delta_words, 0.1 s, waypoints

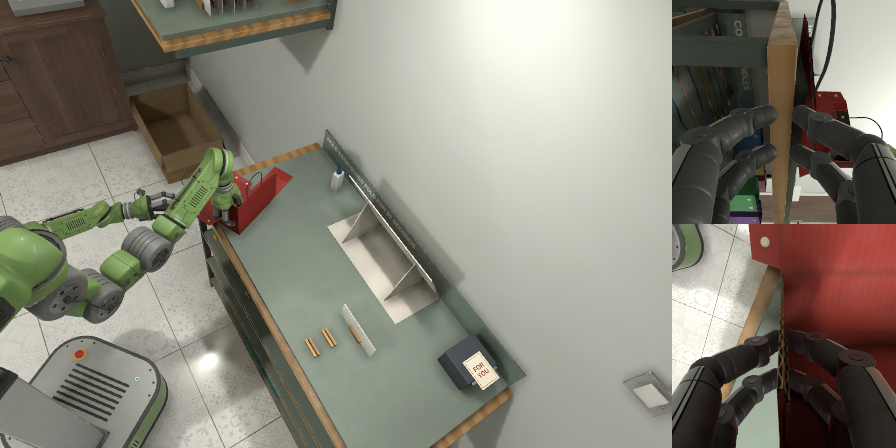R -166 1216 846, 11 99 -6, 51 0 86, 0, tips 18 -6 145, 18 5 146, -18 5 146, -18 -8 146. L -370 1320 959, 96 -1 28, -1 -100 0, 11, tips 18 13 147, 18 -13 147, -18 -13 147, -18 13 147. Base. Camera 2108, 12 81 57, 99 -15 0

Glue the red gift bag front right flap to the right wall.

R down 2 near 1 cw 1t500519489i500470482m500471481r500532481 L right 30 up 10 near 20 tipaway 0 open 1t500500499i500500500m500499500r500500500 B500500500
